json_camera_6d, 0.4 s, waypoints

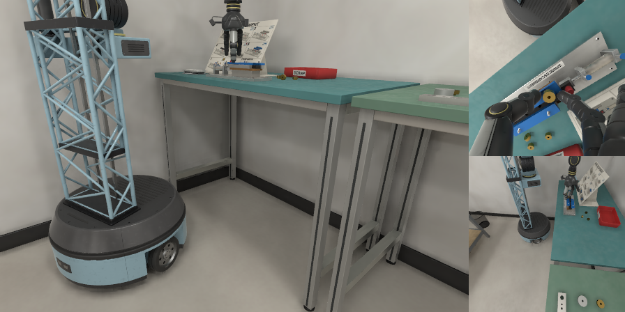R -5 -442 1213, 0 93 35, -2 -35 93, 31, tips 0 -23 176, 30 126 156, 0 31 181, -30 126 156. Base. Camera 951, 1 -94 -35
{"arm": {"position": [-0.005, -0.442, 1.213], "rotation": [-1.000, 0.005, -0.023, -0.024, -0.355, 0.935], "gripper": 0.031, "thumb": [0.000, -0.023, 0.176], "index": [0.030, 0.126, 0.156], "middle": [0.000, 0.031, 0.181], "ring": [-0.030, 0.126, 0.156]}, "base": [0.000, 0.000, 0.000]}

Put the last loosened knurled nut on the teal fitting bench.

{"arm": {"position": [-0.005, -0.453, 1.212], "rotation": [-0.998, 0.019, -0.055, -0.058, -0.351, 0.935], "gripper": 0.004, "thumb": [0.000, -0.024, 0.178], "index": [0.030, 0.126, 0.156], "middle": [0.000, 0.011, 0.176], "ring": [-0.030, 0.125, 0.156]}, "base": [0.000, 0.000, 0.000]}
